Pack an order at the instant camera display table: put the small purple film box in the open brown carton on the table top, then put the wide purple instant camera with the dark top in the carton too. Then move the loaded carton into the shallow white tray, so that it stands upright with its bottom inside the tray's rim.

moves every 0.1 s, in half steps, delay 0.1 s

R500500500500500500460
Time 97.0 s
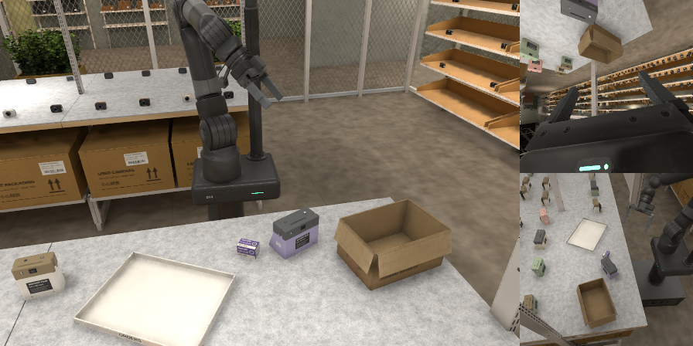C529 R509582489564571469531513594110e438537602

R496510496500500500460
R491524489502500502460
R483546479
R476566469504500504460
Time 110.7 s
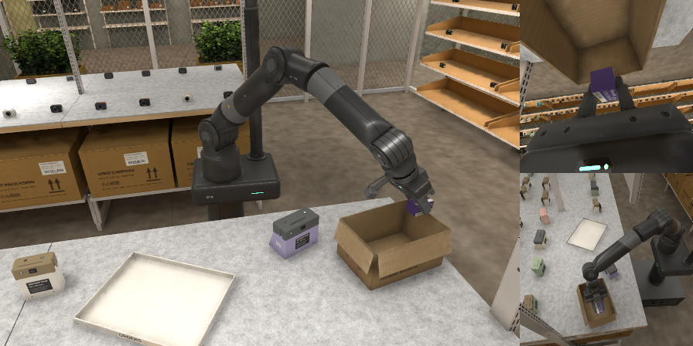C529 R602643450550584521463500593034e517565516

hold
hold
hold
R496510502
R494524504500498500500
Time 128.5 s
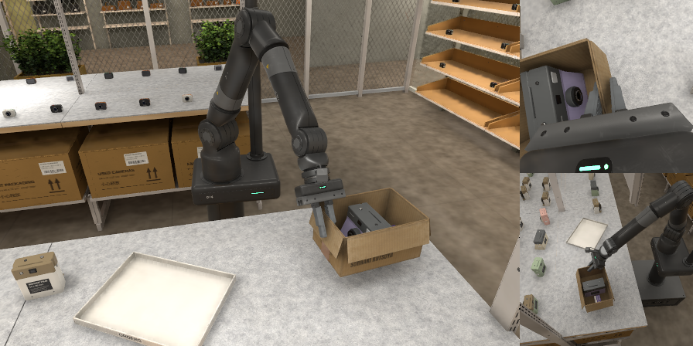C529 R532645426514581443404498473016e493541537

R384494491500516496500
R382494491500518494500
R384494493500516494500
R384494493500516496500
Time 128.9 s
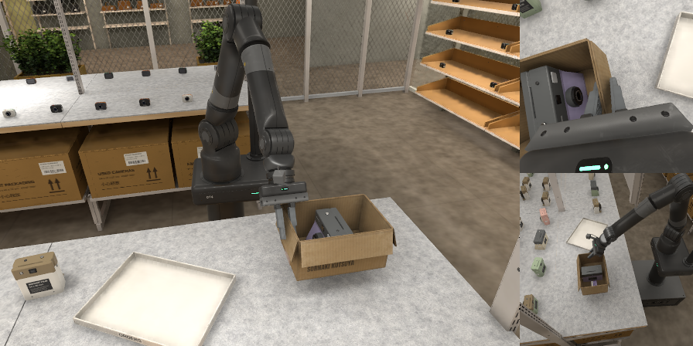C529 R508645425508581442401498485016e484538537

R384492491500516496500
R384494491500516496500
R384494493500516494500
R384494493500516494500
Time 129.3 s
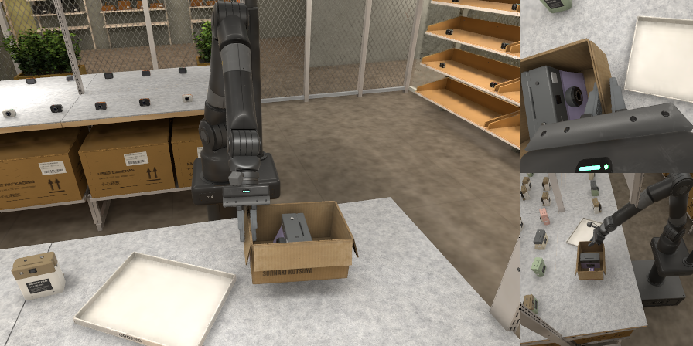C529 R483645423501581441400498495016e475536536

R384494493500516494500
R384494493500516494500
R386494493500516494500
R384492491498518494500
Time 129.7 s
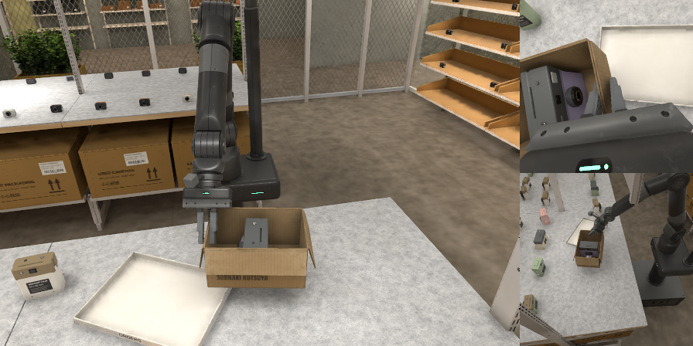C529 R459645421495581442400499506016e466536534

R386492491498518494500
R384494493498516494500
R386494493500516494500e465506482
R384494491498516494500e467508478
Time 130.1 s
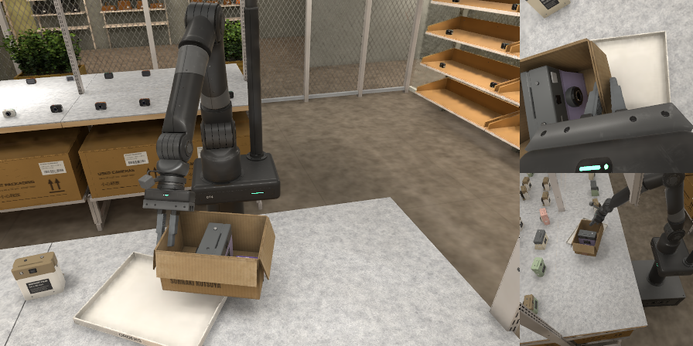C529 R435644420489581443402499518016e459537531

R390496492498516496500e463510478
R390504494498516496500e455512475
R406514495498514496500e455514473
R436522496498510496500e463514476
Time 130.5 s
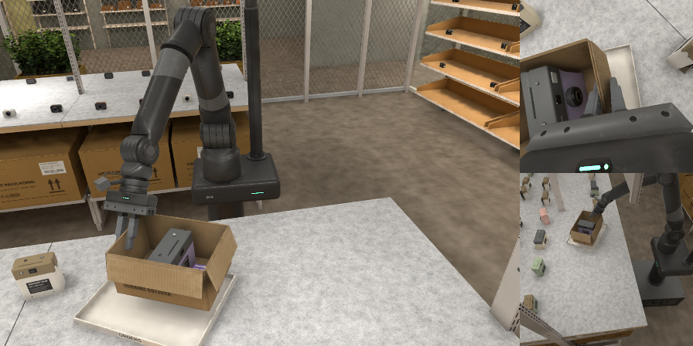C529 R412645418483581444404500529016e452540525

R470526498498506496500e473512480
R494516500e482506491
Re486502499
R504494500e488498505
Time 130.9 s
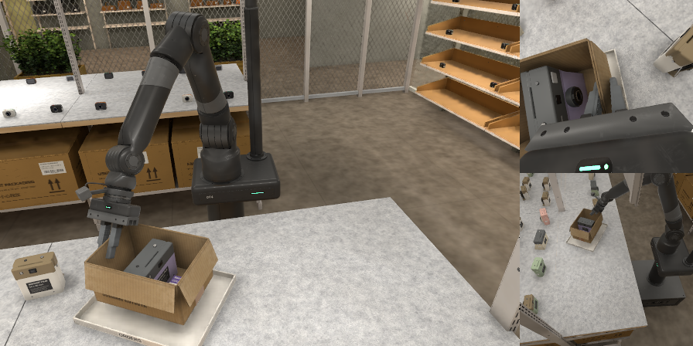C529 R405650418481581445405499532016e450541522

Re488498505
Re490498505
R504496500498500494500e490498503
Re490498503
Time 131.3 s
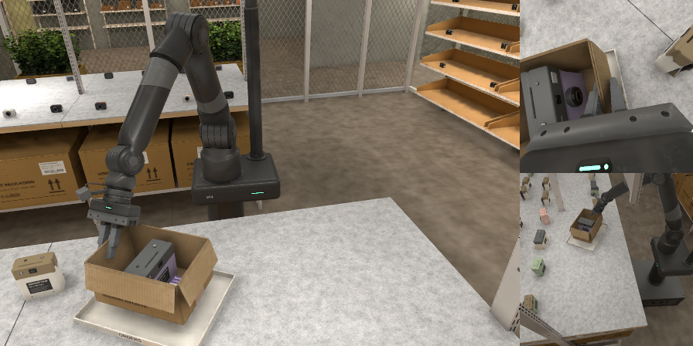C529 R405650418481581445405500532016e450541522

R502498500e488500503
R502514500e482504497
R502532502e475508489
R502540502e471512484
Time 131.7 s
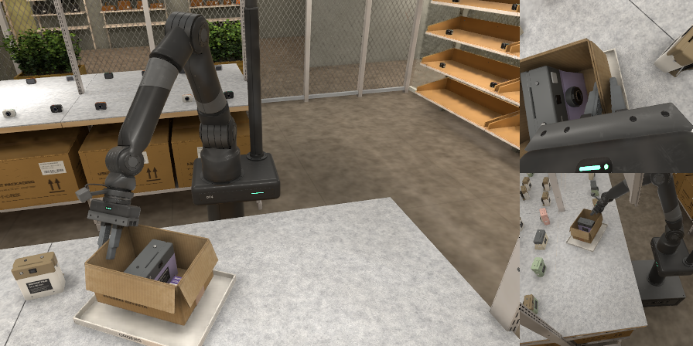C529 R405652418481581445405500532016e449542520

R502538500500500500528e469510488
R504522500e474506495
Re482502503
R502500500
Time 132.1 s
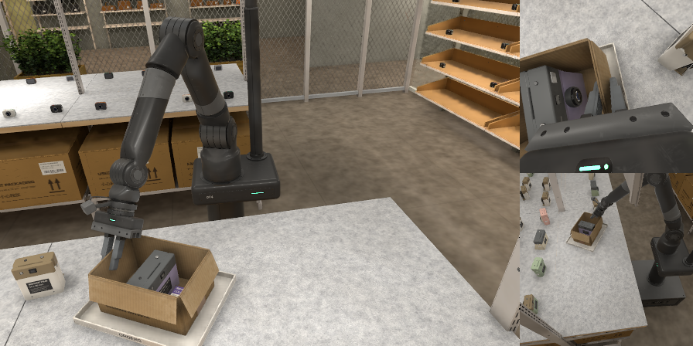C529 R405659418480581445405498533015e446544518

hold
hold
hold
hold
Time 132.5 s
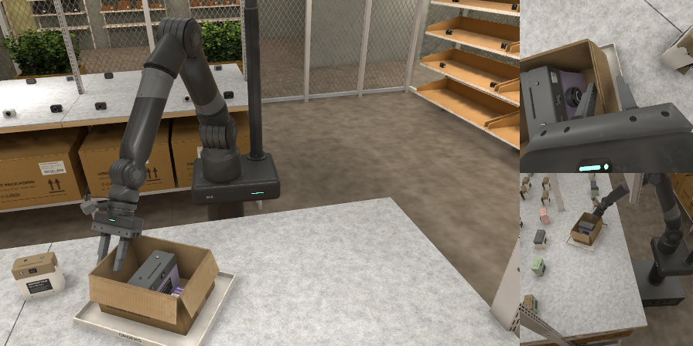C529 R405659418481581445405500533044e445544518

hold
hold
R504482508
R505460516
R508432527
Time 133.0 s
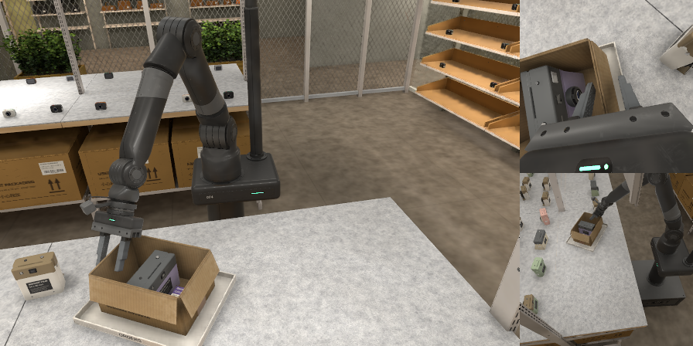C529 R406655419481581445405500532044e447542521

R510416533
R514408537
R512412535
R508430527
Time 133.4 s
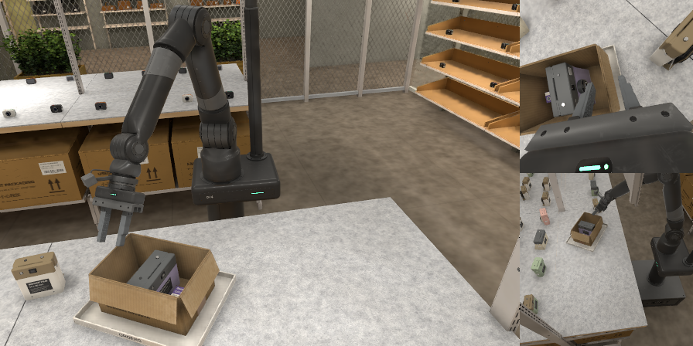C529 R408638426481581445405500532044e454535535

R507452518
R504476508
hold
hold
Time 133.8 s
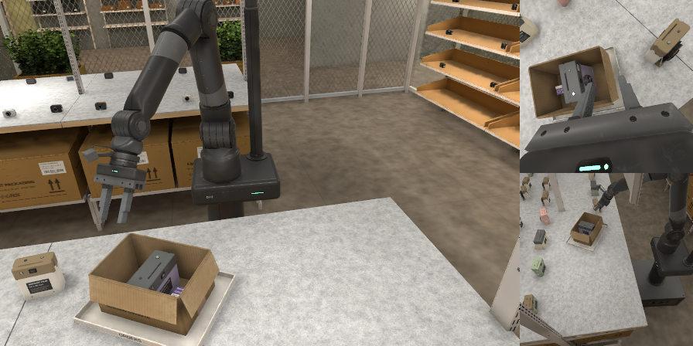C529 R409631429481581445405500533044e455534541

hold
R500500500
hold
hold
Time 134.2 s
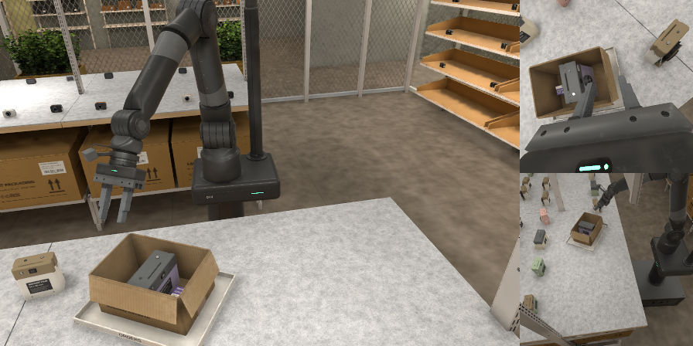C529 R409631429481581445405500533044e455534541

hold
hold
hold
hold
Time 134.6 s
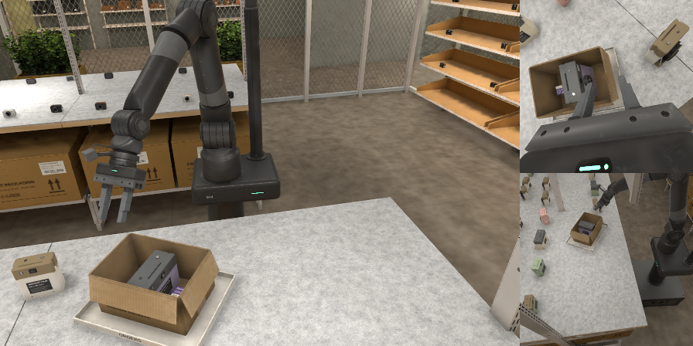C529 R409631429481581445405500533044e455534541

done
